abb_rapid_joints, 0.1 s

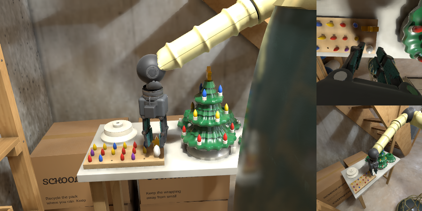R joints 111 26 57 106 -77 -63 -69, 699 -23 86, 0 0 -100, -64 -77 0, 34. Torso joints 621. Base. Camera -21 276 504, 85 -37 -36, -42 -91 -6
MoveAbsJ [111.3,25.9,57.1,106.0,-76.6,-63.3,-69.0], vmax, fine, tool0;
g_MoveTo 34.2;
Set_torso [620.8];
Set_base [0.0,0.0,0.0];

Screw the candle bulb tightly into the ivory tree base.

MoveAbsJ [110.0,25.4,56.0,105.9,-78.1,-61.7,-68.2], vmax, fine, tool0;
